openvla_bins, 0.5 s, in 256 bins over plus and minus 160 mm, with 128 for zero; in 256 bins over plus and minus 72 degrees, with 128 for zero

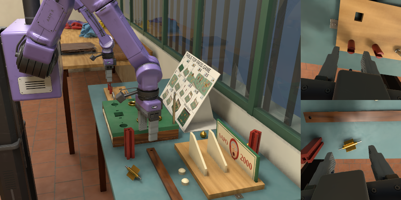R -9 104 1003, -1 92 38, 43 35 -83, 69. L -241 -127 1767, 0 92 39, 26 38 -89, 46. Base. Camera 653, 0 -92 -38

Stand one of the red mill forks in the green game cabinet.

128 128 128 128 128 128 187 128 156 139 127 127 128 124 128 128 128
